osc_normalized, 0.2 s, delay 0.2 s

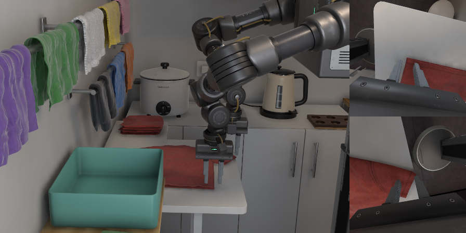R 348 -50 29, 0 1 -100, -100 5 0, 36. L 423 187 30, 0 0 -100, 100 -5 0, 30. Base. Camera 534 1519 645, 1 -95 -30, -100 -1 1

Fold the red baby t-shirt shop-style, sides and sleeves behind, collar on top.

[-0.001, -0.002, -0.018, 0.000, 0.000, 0.000, 0.34, 0.001, 0.000, -0.018, 0.000, 0.000, 0.000, 0.45, 0.000, 0.000, 0.000]
